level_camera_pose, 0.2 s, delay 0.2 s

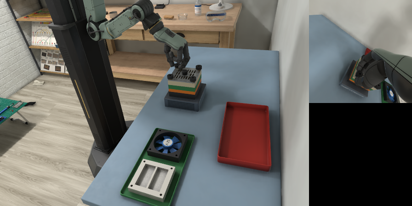R 42 473 904, -1 100 1, 90 1 -43, 21, tips 20 36 149, 31 76 150, 8 76 150, -13 48 79. Camera 623, -7 60 80, 99 12 0
R510618476499600501590501457021t500500500i500500500m500500500r500500500

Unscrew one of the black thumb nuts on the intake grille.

R510618476500600500580500439000t503532488i498485495m499485492r500500497
